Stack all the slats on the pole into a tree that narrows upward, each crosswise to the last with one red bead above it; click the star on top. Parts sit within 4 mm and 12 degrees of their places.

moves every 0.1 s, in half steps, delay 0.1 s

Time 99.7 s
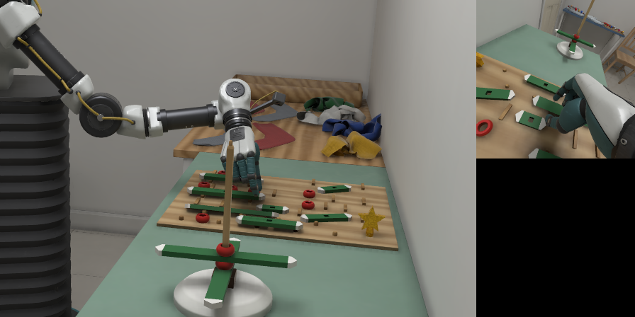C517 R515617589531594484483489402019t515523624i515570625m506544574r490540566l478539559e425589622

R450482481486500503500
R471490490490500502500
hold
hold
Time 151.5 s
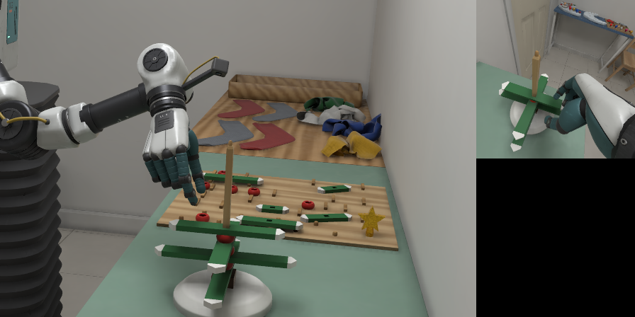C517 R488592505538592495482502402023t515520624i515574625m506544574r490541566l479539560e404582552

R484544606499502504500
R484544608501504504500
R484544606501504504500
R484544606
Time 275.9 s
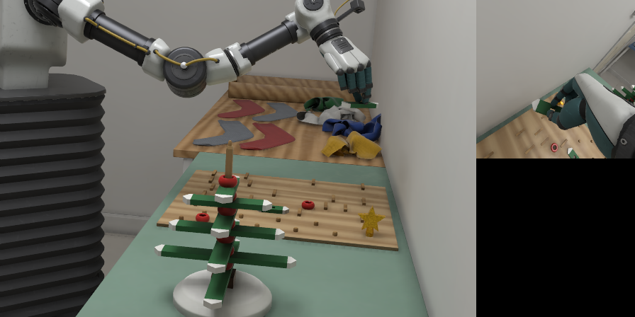C517 R571565599531594513540500408003t515532624i516556625m507545564r490542557l478542551e474560619

R501430452
R501450467500498498500
R498470482
R496486493
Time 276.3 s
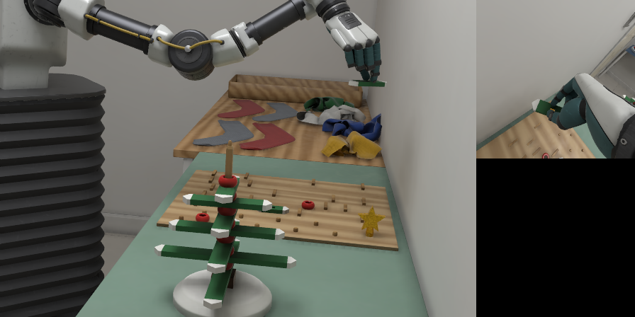C517 R572553591531594514540500408003t515532624i516556625m507545564r490542557l478542551e478550617

hold
hold
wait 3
R497496503
hold
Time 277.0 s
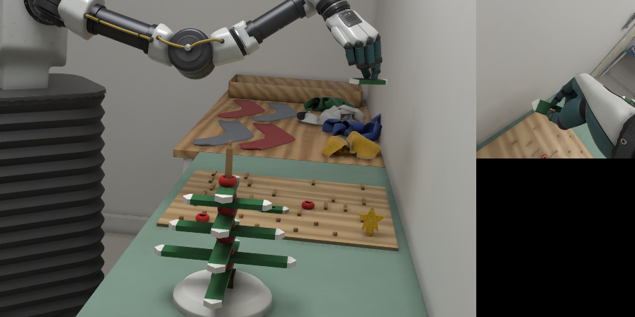C517 R572552590531594514540500408003t515532624i516556625m507545564r490542557l478542551e478550616

hold
hold
B500500497
B498499487
B495498472
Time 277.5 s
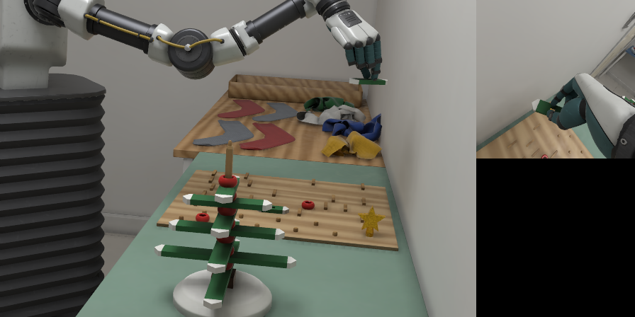C517 R572552589532594513540500408003t515532624i516556625m507545564r490542557l478542551e478550616

B493496457
B491495444
R494496499 B489494434
B488494428
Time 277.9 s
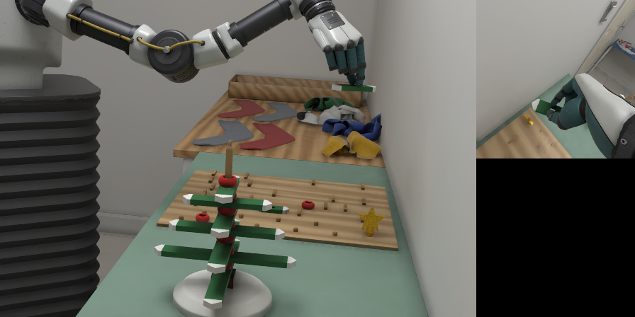C517 R557552560533594509527500404003t515532624i516556625m507545564r490542557l478542551e469550602

B488494424
R497494505500500500500 B488494424
B488494426
R497496503 B489495433
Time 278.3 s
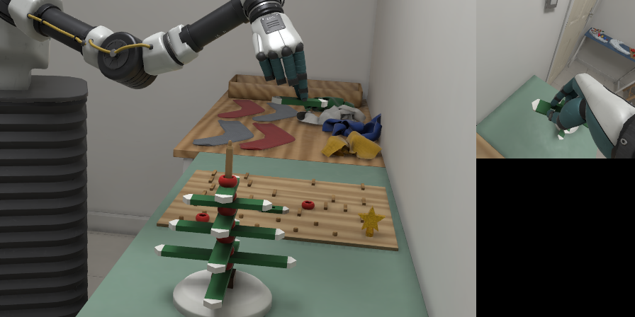C517 R526552518534594502506500400003t515532624i516556625m507545564r490542557l478542551e449550578

B490496441
B492496454
Rt501507498i501493497r500501500 B495497468
B498499483
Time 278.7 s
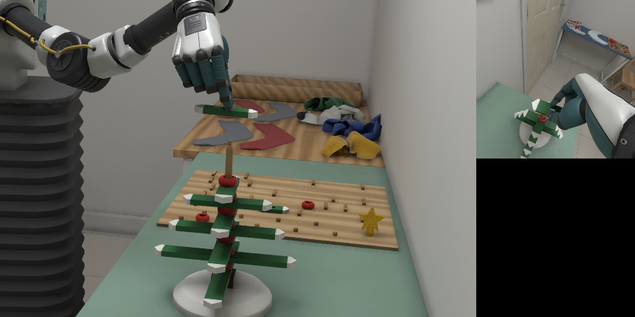C517 R499552494534594497492500400003t515532624i516556625m507545564r490542557l478542551e430550563

Ri501494498
Ri501493498
Ri501494498
hold
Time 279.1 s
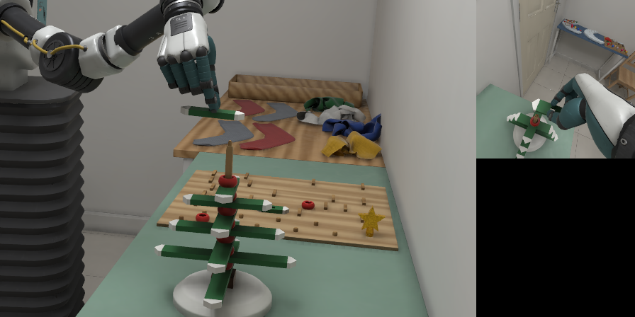C517 R495553491534594496489500401003t515532624i516556625m507545564r490543557l478542551e426550560

hold
R510502506500502498500
R525508509499502496500
R531520511499504496500
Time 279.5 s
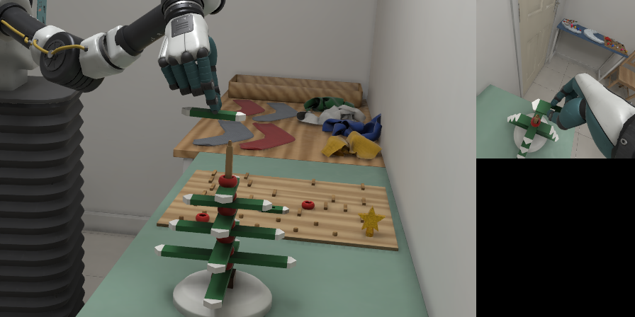C517 R496553491535594496488500401003t515532624i516556625m507545564r490543557l478542551e427550561

R527528508499504496500
R514532507
R503530503
R497526503
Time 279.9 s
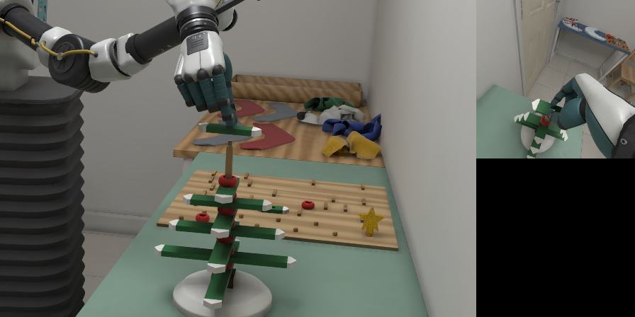C517 R501560492536593495486500401003t515532624i516556625m507545564r490543557l478542551e429550564

R497522503
R497518503
R497516503
hold
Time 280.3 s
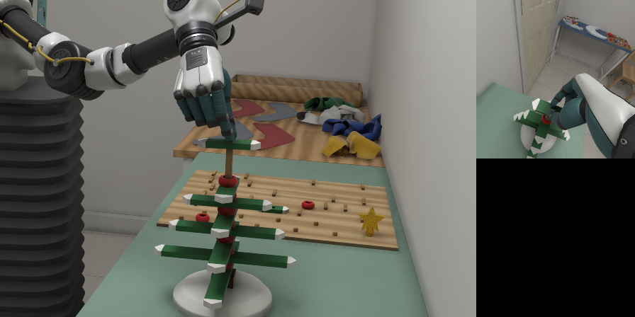C517 R501565492537593495486500401003t516532624i516556625m507545564r490543557l478542551e427554564

hold
hold
hold
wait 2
R494496501
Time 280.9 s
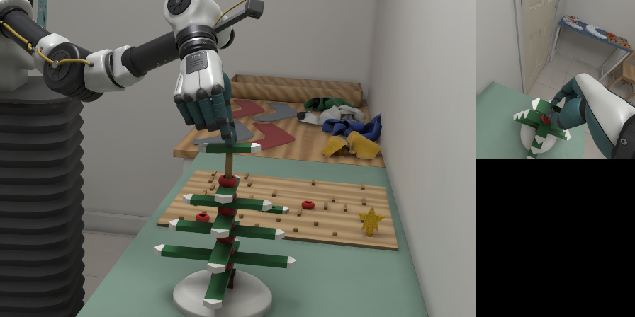C517 R501566492536593495486500401003t516532624i516556625m507545564r490543557l478542551e427555564

hold
hold
hold
hold
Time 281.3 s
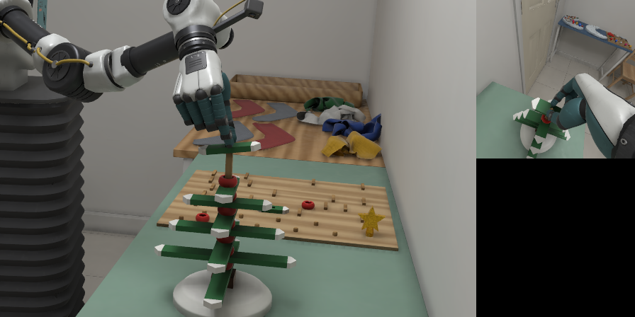C517 R501566492536593495486500401003t516532624i516556625m507545564r490543557l478542551e427555563

R498506500
R499518502
R497534503i501494498
R497544503t500510497i501492497
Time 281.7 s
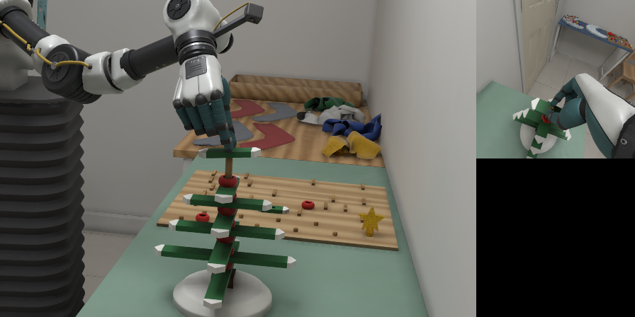C517 R501569492536593495486500401003t516532624i516556625m507545564r490543557l478542551e426556563

R496538501t500508498i501494498m500500499r500500499
R496524501t500510497i501492497
R496508501t500512497i502490497
Rt500514496i502489496
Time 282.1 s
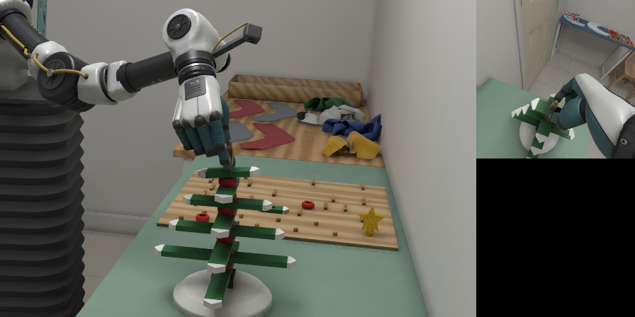C517 R501576492536593495486500401004t516531624i516555625m507545563r490543556l478542551e424559563

Rt500515495i502487495
Rt501517494i502486494
hold
Rt501515495i502489495m500500501r500500501
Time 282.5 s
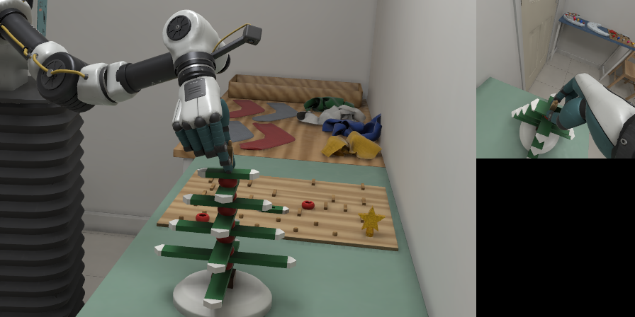C517 R501576492536593495486500401003t516531624i517555625m507545563r490543556l478542551e424560563

Rt500505498i500501498m500499505r500499502l501498502
Rt499493500i499514501m499499509r500498506l501498506
Rt499489500i498518501m499500506l501498507
Rt499488501i499516502m500500503
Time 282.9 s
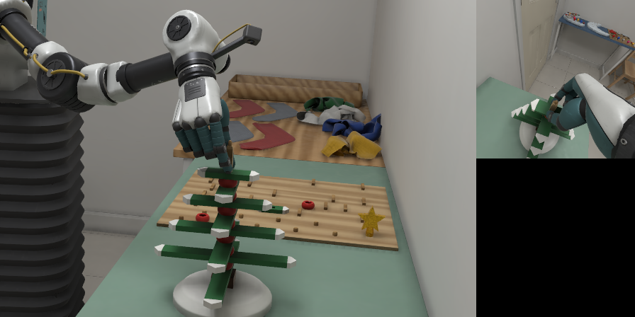C517 R501576491536593495486500401009t516529624i516562625m506543570r490541560l479540555e424560563

Rt499493500i499507500m500500502r500500502l500499502
Rt500498500m500500502r500500502l500500502
Rm500500502r500500502
Rm500500502r500500502
Rm500500502r500500502
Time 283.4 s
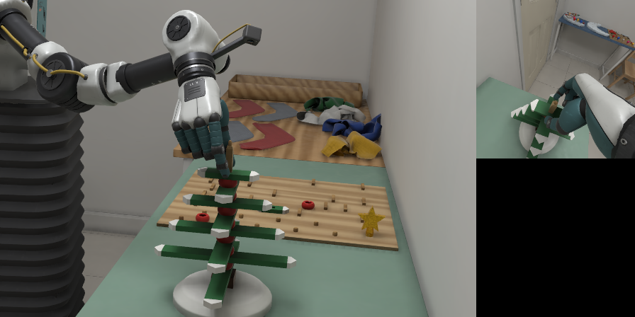C517 R501576491536593495486500401023t515520624i515573625m506543573r490541565l478539560e424560563

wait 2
R495488503
R489476505
R473460506
R452450507
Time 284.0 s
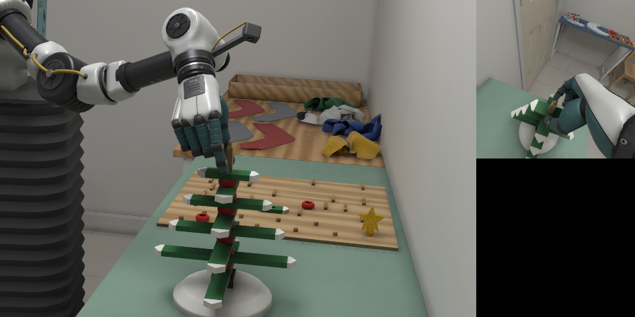C517 R500575492536593495486500401023t515520624i515573625m506543574r490541566l479539560e424560563

R448450516
R461462527500498500500
R490476547500494500500
R520486569500490500500
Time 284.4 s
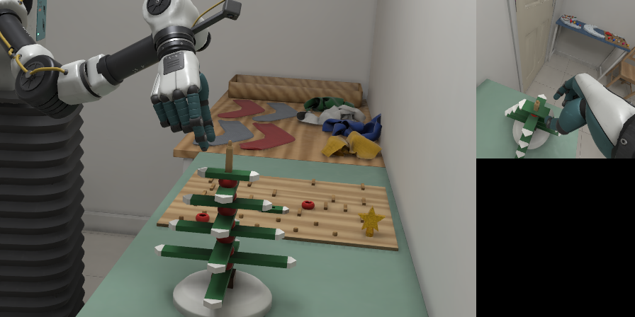C517 R492566494537593494486499401023t515520624i515573625m506543574r490541566l479539560e415561557

R542494591500486500500
R550496601500486500500
R551496603500486502500
R551496605500486502500
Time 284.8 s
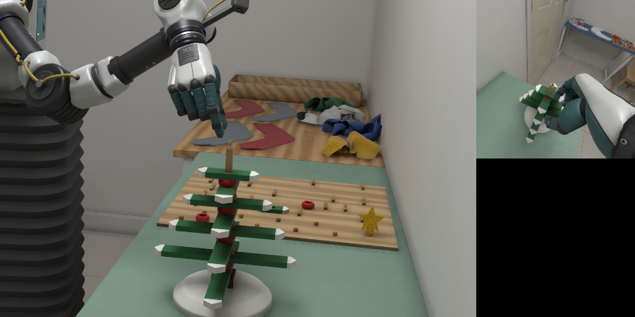C517 R499565511537593497494499400023t515520624i515574625m506543574r490541566l479539560e420566564

R553500605500484500500
R553506605500482500500
R550514601500480500500
R550522601500478500500
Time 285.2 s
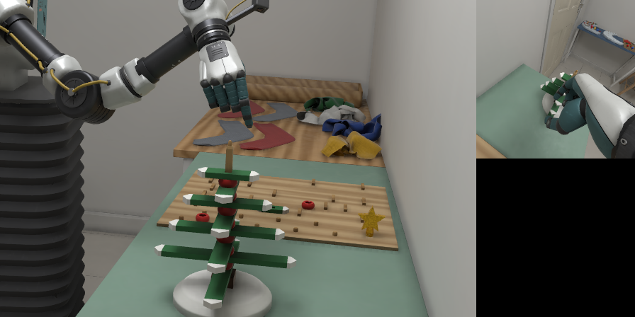C517 R510566532536593501506499400023t515520624i515573625m506543574r490541566l479539560e430569579

R550532599500474500500
R547540596500472500500
R546552592502470500500
R545560588500468500500
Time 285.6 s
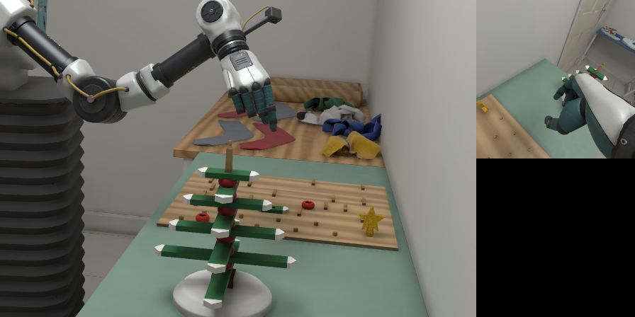C517 R520573552535593507523499403023t515520624i515574625m506543574r490541566l479539560e433574592

R542568583500468500500
R539570581500468500500
R539572581500466500500
R541568581500466500500
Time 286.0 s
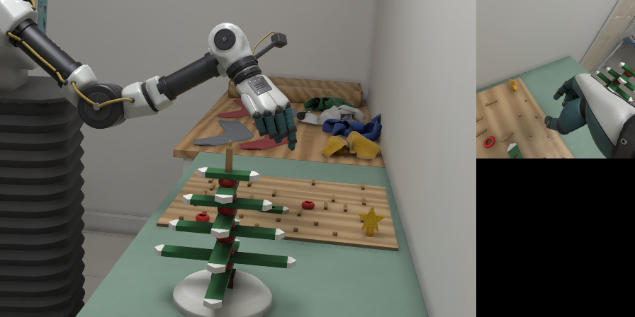C517 R529587570532594515544500410023t515520624i515574625m506543574r490541566l479539560e433578602

R541568581500466500500
R542570583500466500500
R539568579500468500500
R537562571500470500500
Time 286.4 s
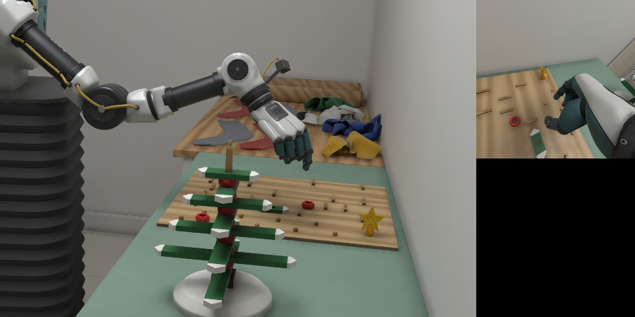C517 R538602587526594522564500424023t515520624i515574625m506543574r490541566l479539560e433580610

R530548557500476500500
R518532541500484498500
R509514522500490498500
hold
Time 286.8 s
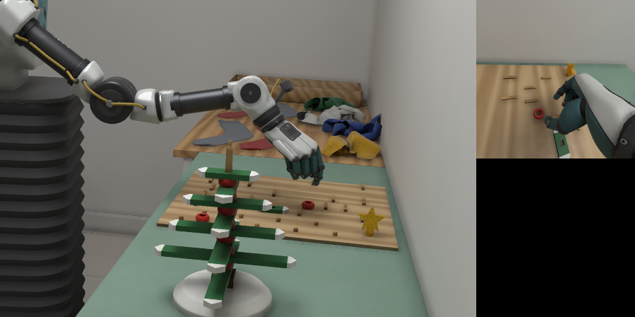C517 R544612598522594526576500435023t515520624i515573625m506543574r490541566l479539560e435577615

R499496502
hold
hold
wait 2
R500496500
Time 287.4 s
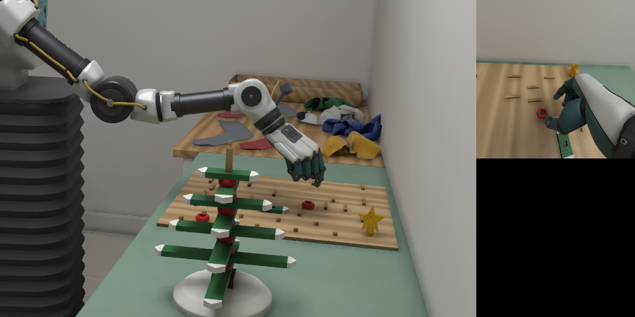C517 R545614600522594527578500437023t515520624i515573625m506543574r490541566l479539560e436577616

hold
hold
hold
R499506506
R502518510
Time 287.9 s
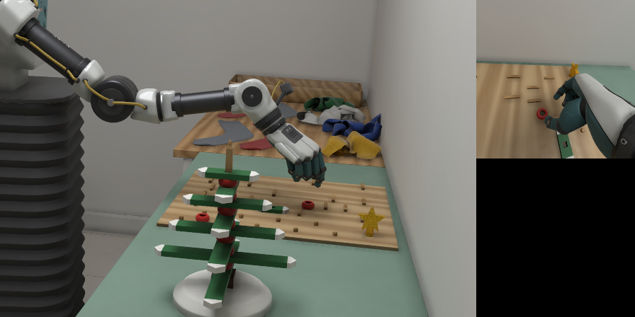C517 R545614600522594527578500437023t515520624i515573625m506543574r490541566l479539560e436577616

R506536517
R508544519
R506546515
R501536506
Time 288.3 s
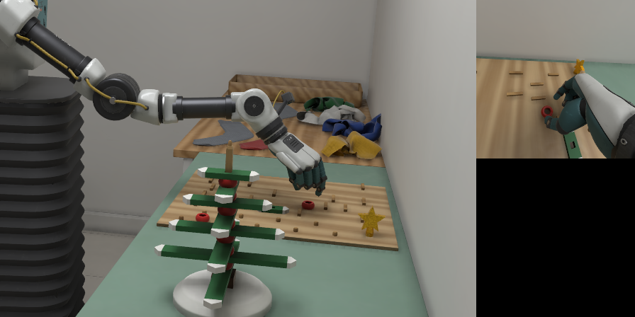C517 R547621602521594527578500438023t515520624i515574625m506543574r490541566l479539560e437575617

R498526500
R498516500
hold
hold
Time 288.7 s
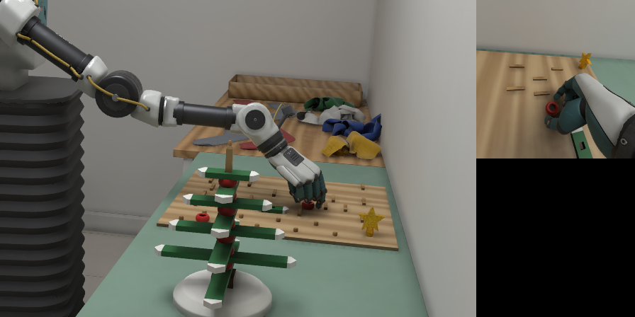C517 R547628603521594527578500437023t515520624i515573625m506543574r490541566l479539560e438574618

R496496501
hold
hold
hold
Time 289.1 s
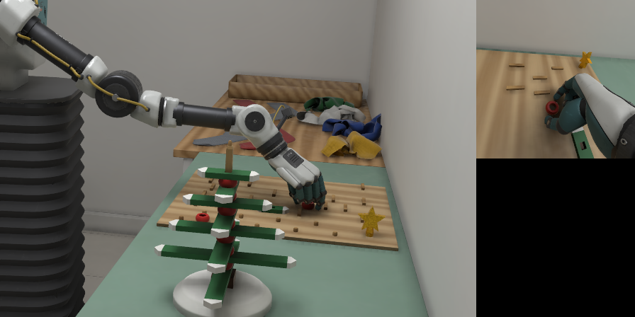C517 R547628603522594527578500437023t515520624i515573625m506543574r490541566l479539560e438574618

Rt500505500i500495500
hold
Ri500495500
Rt500504500i500495500
Ri500495500
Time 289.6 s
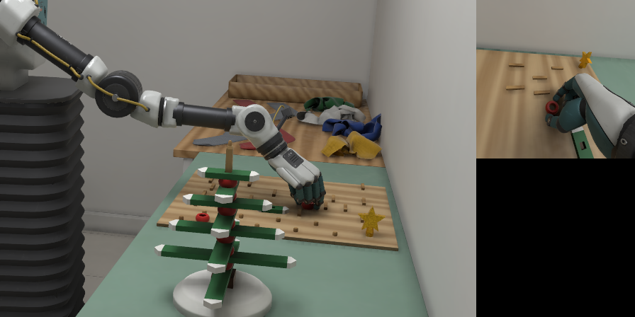C517 R547628603522594527578500437017t515524624i515569625m506543574r490541566l479539560e438574618

Rt500504500i500495500
Rt500502499i500497499
Rt501509498i502491498m500500498r500500498l500500498
Rt501515496i502485495m500500497r500500497l501500497
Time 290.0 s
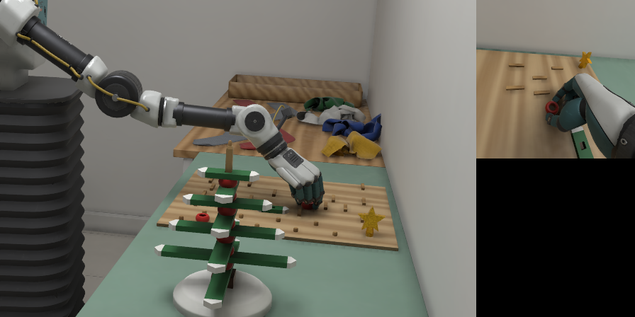C517 R547628603522594527578500437014t515526624i515566625m506543574r490541566l479539560e438574618

Rt501517496i502484495m500500497
Rt501517495i502484495m500500497r500500497l501501497
Rm500500497r500500497
Rm500500497l500500498
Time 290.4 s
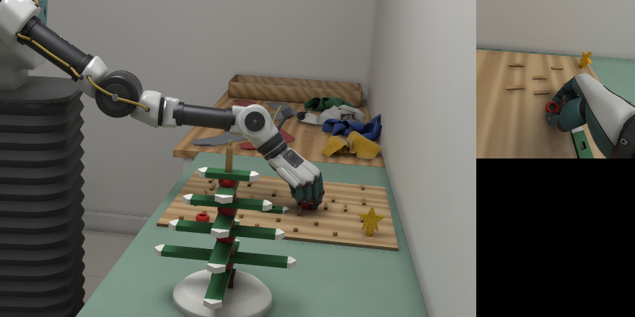C517 R547628603522594527578500437012t515527624i515565625m506544570r490541562l479540556e438574618

Rm500500497r500500497l500500498
hold
Rm500500497r500501497l500501498
R499488502
R499478502m500500497r500501498l500501498
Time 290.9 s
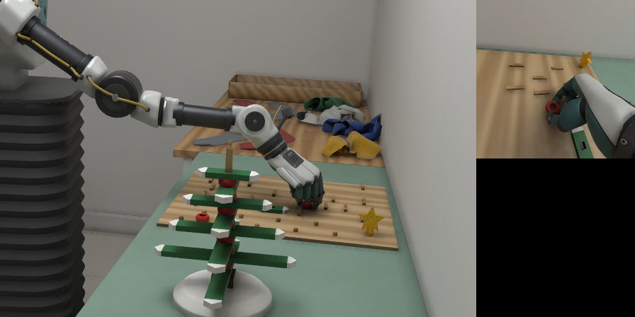C517 R547628603522594527578500437012t515527624i515565625m507544566r490541558l478541553e438574618

R496458501
R493436496500502500500
R487424480500506500500m500501499r499501499l500501499
R478424460500512500500
